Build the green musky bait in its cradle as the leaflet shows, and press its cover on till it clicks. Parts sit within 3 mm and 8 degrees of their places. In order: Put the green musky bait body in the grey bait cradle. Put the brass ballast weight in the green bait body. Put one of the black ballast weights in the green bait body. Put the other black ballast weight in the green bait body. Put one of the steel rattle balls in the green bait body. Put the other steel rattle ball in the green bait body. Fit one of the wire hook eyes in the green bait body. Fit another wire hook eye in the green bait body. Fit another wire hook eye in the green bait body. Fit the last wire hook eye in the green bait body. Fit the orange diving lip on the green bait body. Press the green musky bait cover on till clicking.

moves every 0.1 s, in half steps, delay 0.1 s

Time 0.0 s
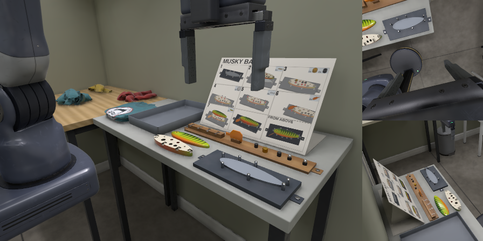C519 R514513337499600500571500429110e437434363

hold
B499495499
B497484496
B494468493
R503502495 B491456490
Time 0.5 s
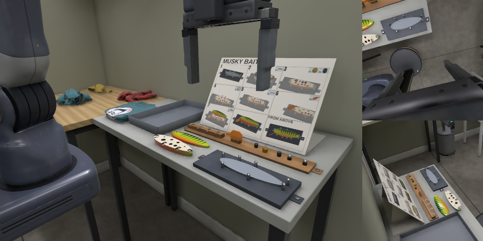C519 R516513333500600500570500429110e438434361

B489448488
B488447488
B489449489
B492459491
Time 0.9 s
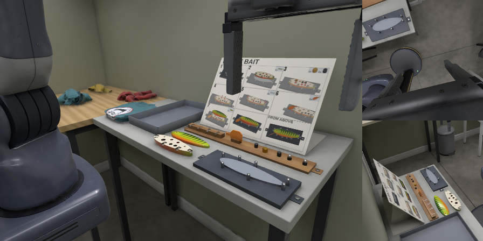C519 R528514309499600500567500426110e450434341

B495472493
B498488497
hold
hold
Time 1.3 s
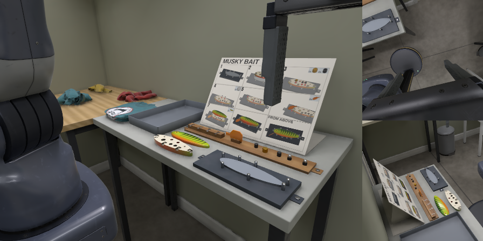C519 R533513299499600500566501425110e457434329

hold
hold
hold
hold
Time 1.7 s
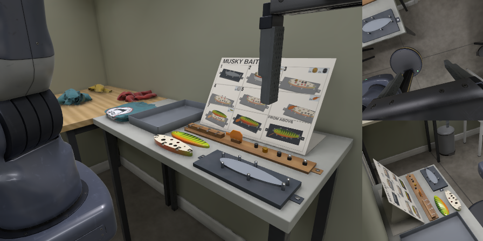C519 R533513299499600500566500425110e457434329

R492500519500502500466
R485500540500506500500
R473502569500514500500
R466504590500520500500
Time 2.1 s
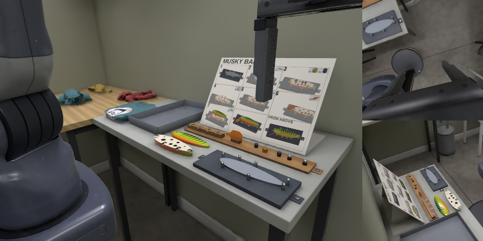C519 R531514305499600500564500423094e455433331

R458508609500526500500
R455512621500534500500
R453516625503540499500
R453520625503542499500
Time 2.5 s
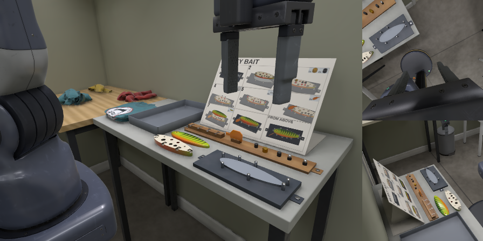C519 R522516329500600499545499411076e444431338

R455524621502544501500
R456530624502546501500
R456532624503548499500
R454534619503548499500
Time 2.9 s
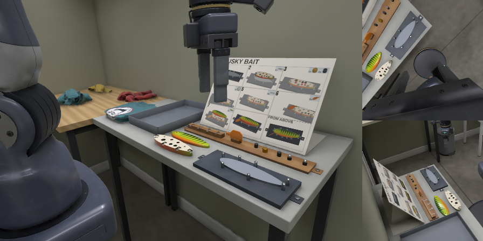C519 R512522356500600499514499401076e436430341

R456538617502550501500
R457542618502550501500
R459548619502550501500
R459552615502548501500
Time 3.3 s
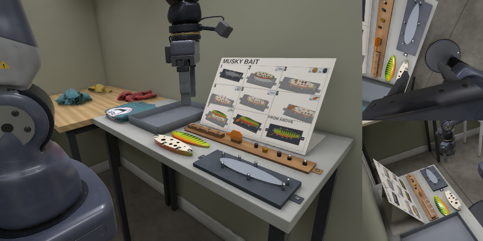C519 R503530381500600499477499403076e438430343

R461556613503546499500
R462562611503544499500
R461572609502542501500
R464580601502538501500
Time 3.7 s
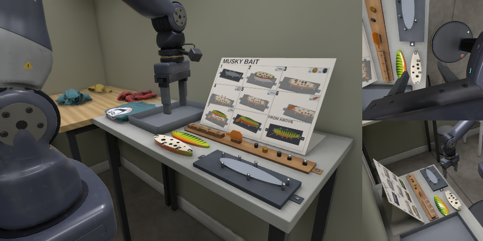C519 R494543405500600499446499416076e446432355

R470584588503534499500
R477586571503528499500
R485576548503520499500
R492562526502512501500
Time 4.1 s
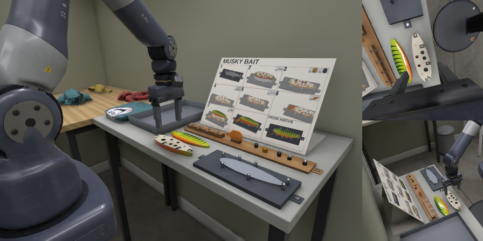C519 R488561422500600499428500430076e454439373

R497542512502506501500
R499524504
hold
R499502497
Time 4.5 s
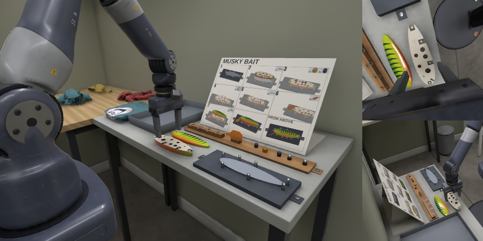C519 R487569425500600500425500433076e458444380

hold
hold
R501500498
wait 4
R499510494500500500496
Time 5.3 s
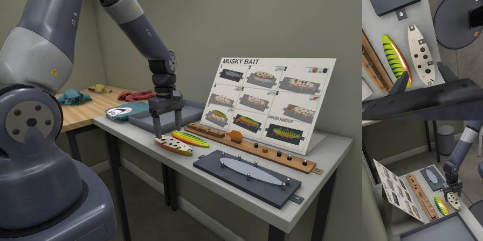C519 R487569425500600500426500433076e458444380

R497524493
R497530493
R498528496
R499524497
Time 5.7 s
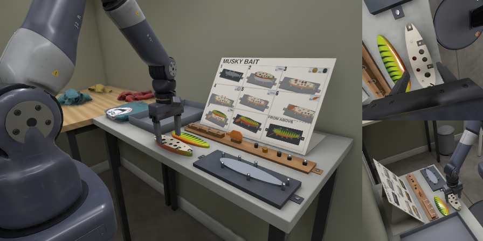C519 R487574424500600500426500433072e459446383

R499518497
R499510497
hold
hold
